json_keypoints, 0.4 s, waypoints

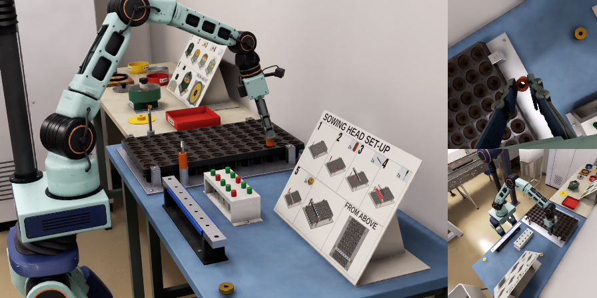R 629 110 1018, 26 -6 -96, -24 -97 0, 23. Base. Camera -147 -1669 1656, 31 89 -34, 94 -35 -4
{"arm": {"points": [598.0, 117.3, 1133.1, 634.6, 130.5, 1017.6, 624.2, 88.9, 1017.5]}, "base": [0.0, 0.0, 0.000]}

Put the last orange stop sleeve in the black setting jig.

{"arm": {"points": [515.4, 228.2, 1171.6, 547.9, 236.7, 1056.0, 546.7, 216.5, 1055.9]}, "base": [-0.1, -0.1, 0.000]}
